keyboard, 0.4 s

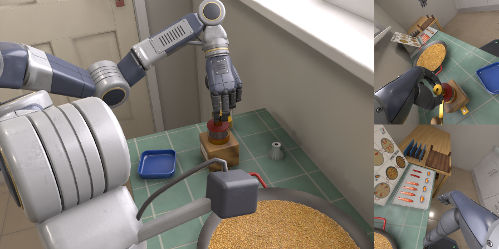R -25 354 94, 25 95 19, 1 19 -98, 96, tips 15 -12 123, 21 106 124, 4 106 125, -13 107 122, -28 104 102. L 38 478 703, 0 100 1, -17 -1 99, 22, tips 15 -28 124, 24 -66 125, 6 -66 124, -10 -40 65, -22 -40 59. Base. Camera 633, -5 58 81, 100 8 0

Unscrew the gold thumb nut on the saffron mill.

L> a2 f1 s1 q45 x18 thumb 3 -15 -9 index -1 10 -4 middle -1 9 -4 ring 0 0 -4 little 1 -1 -4
